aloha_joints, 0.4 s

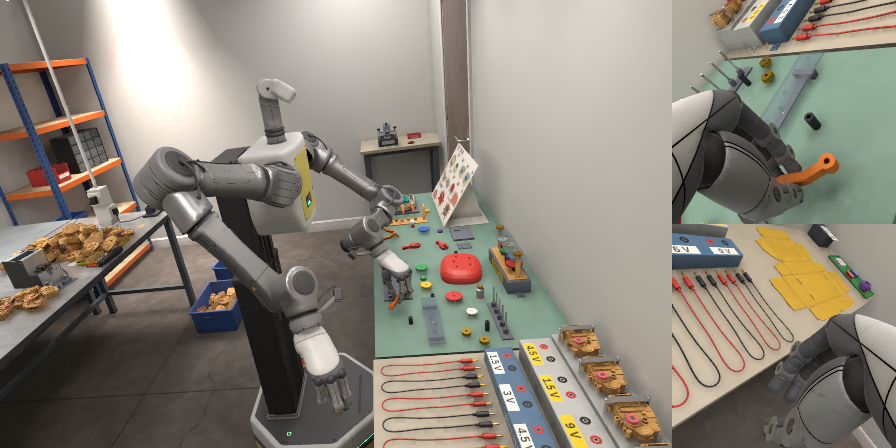R joints 67 133 -126 122 23 -34 116, 250 -739 169, 0 0 -100, 43 -90 0, 22, tips 15 31 134, 26 70 136, 7 70 135, -11 43 71. L joints 53 6 -90 111 13 -86 80, 390 -210 47, 0 0 -100, -81 58 0, 6, tips 17 -39 134, 25 -61 136, 7 -61 135, -10 -44 65. Torso joints 764. Base. Camera 394 -1376 807, -13 91 -38, 99 8 -15
[0.929, 0.098, -1.579, 1.929, 0.232, -1.501, 1.401, 0.05, 0.017, -0.039, 0.134, 0.025, -0.061, 0.136, 0.007, -0.061, 0.135, -0.010, -0.044, 0.065, 1.173, 2.318, -2.202, 2.131, 0.396, -0.597, 2.023, 0.22, 0.015, 0.031, 0.134, 0.026, 0.070, 0.136, 0.007, 0.070, 0.135, -0.011, 0.043, 0.071, 0.764, 0.000, 0.000, 0.000]

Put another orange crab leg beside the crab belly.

[0.945, 0.318, -1.481, 2.225, 0.289, -1.645, 1.396, 0.00, 0.018, -0.056, 0.128, 0.024, -0.052, 0.132, 0.006, -0.053, 0.132, -0.011, -0.045, 0.061, 1.173, 2.318, -2.203, 2.131, 0.395, -0.598, 2.024, 0.22, 0.015, 0.032, 0.134, 0.026, 0.070, 0.136, 0.007, 0.070, 0.135, -0.011, 0.044, 0.071, 0.765, 0.000, 0.000, 0.000]
